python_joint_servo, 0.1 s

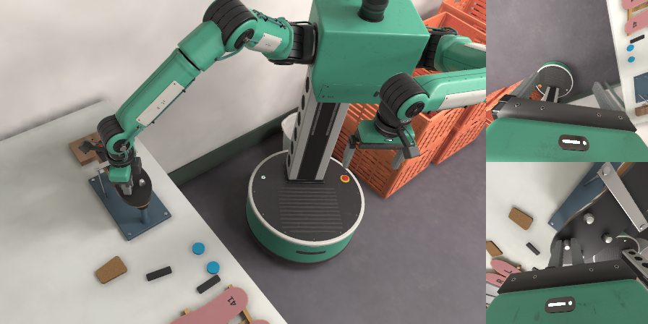R joints 133 25 136 80 22 52 -150, 498 -699 176, 0 0 -100, -100 3 0, 16. L joints 117 2 -93 72 -64 96 -109, 570 -97 386, 0 0 -100, 0 -100 0, 110. Torso joints 606. Base. Camera 1189 -475 1125, -64 8 -77, 3 100 7
right.servo_j([2.325, 0.444, 2.371, 1.396, 0.391, 0.913, -2.610])
right.gripper.move(0.016)
left.servo_j([2.041, 0.039, -1.620, 1.261, -1.115, 1.684, -1.905])
left.gripper.move(0.110)
torso.move(0.606)
base.move(0.000, 0.000, 0.000)

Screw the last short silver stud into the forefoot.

right.servo_j([2.309, 0.431, 2.354, 1.396, 0.428, 0.921, -2.520])
right.gripper.move(0.009)
